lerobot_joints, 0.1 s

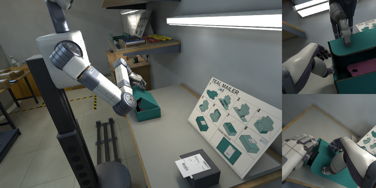R joints 37 11 -69 118 8 -107 78, 410 44 1075, -5 9 -99, 100 -7 -6, 70, tips 14 3 124, 21 89 125, 4 88 126, -13 89 122, -27 87 110. L joints -18 31 -34 114 93 25 -57, 428 101 1016, 67 -42 -62, -70 -8 -71, 35, tips 16 -25 124, 21 -75 125, 4 -75 125, -12 -76 121, -28 -77 109. Torso joints 915. Base. Camera 223 -960 1540, 18 87 -45, 96 -26 -11
{"right_j1.pos": 36.6, "right_j2.pos": 11.5, "right_j3.pos": -68.7, "right_j4.pos": 118.1, "right_j5.pos": 7.8, "right_j6.pos": -106.8, "right_j7.pos": 77.6, "right_grip.pos": 73, "right_thumb_x.pos": 13.7, "right_thumb_y.pos": 3.5, "right_thumb_z.pos": 124.0, "right_index_x.pos": 21.0, "right_index_y.pos": 88.6, "right_index_z.pos": 125.4, "right_middle_x.pos": 4.1, "right_middle_y.pos": 88.1, "right_middle_z.pos": 125.7, "right_ring_x.pos": -12.6, "right_ring_y.pos": 88.8, "right_ring_z.pos": 121.9, "right_little_x.pos": -26.9, "right_little_y.pos": 87.0, "right_little_z.pos": 109.8, "left_j1.pos": -18.5, "left_j2.pos": 30.9, "left_j3.pos": -34.2, "left_j4.pos": 114.0, "left_j5.pos": 92.6, "left_j6.pos": 24.7, "left_j7.pos": -56.6, "left_grip.pos": 37, "left_thumb_x.pos": 15.8, "left_thumb_y.pos": -24.8, "left_thumb_z.pos": 123.7, "left_index_x.pos": 20.7, "left_index_y.pos": -74.7, "left_index_z.pos": 125.3, "left_middle_x.pos": 4.3, "left_middle_y.pos": -75.0, "left_middle_z.pos": 125.2, "left_ring_x.pos": -12.3, "left_ring_y.pos": -76.0, "left_ring_z.pos": 121.4, "left_little_x.pos": -27.8, "left_little_y.pos": -77.4, "left_little_z.pos": 109.4, "t1.pos": 914.9, "forward.pos": 0.0, "left.pos": 0.0, "turn_left.pos": 0.0}

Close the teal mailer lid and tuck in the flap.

{"right_j1.pos": 36.9, "right_j2.pos": 12.7, "right_j3.pos": -72.2, "right_j4.pos": 116.8, "right_j5.pos": 3.4, "right_j6.pos": -103.3, "right_j7.pos": 79.7, "right_grip.pos": 71, "right_thumb_x.pos": 14.7, "right_thumb_y.pos": 4.6, "right_thumb_z.pos": 124.3, "right_index_x.pos": 21.0, "right_index_y.pos": 88.4, "right_index_z.pos": 125.3, "right_middle_x.pos": 4.1, "right_middle_y.pos": 89.1, "right_middle_z.pos": 125.7, "right_ring_x.pos": -12.5, "right_ring_y.pos": 89.0, "right_ring_z.pos": 121.9, "right_little_x.pos": -27.3, "right_little_y.pos": 89.9, "right_little_z.pos": 108.8, "left_j1.pos": -18.2, "left_j2.pos": 30.6, "left_j3.pos": -34.3, "left_j4.pos": 113.6, "left_j5.pos": 92.8, "left_j6.pos": 24.6, "left_j7.pos": -56.7, "left_grip.pos": 45, "left_thumb_x.pos": 15.3, "left_thumb_y.pos": -16.5, "left_thumb_z.pos": 124.2, "left_index_x.pos": 20.7, "left_index_y.pos": -74.5, "left_index_z.pos": 125.5, "left_middle_x.pos": 4.3, "left_middle_y.pos": -74.7, "left_middle_z.pos": 125.1, "left_ring_x.pos": -12.3, "left_ring_y.pos": -76.1, "left_ring_z.pos": 121.3, "left_little_x.pos": -27.8, "left_little_y.pos": -77.5, "left_little_z.pos": 109.2, "t1.pos": 913.6, "forward.pos": 0.0, "left.pos": 0.1, "turn_left.pos": 0.0}
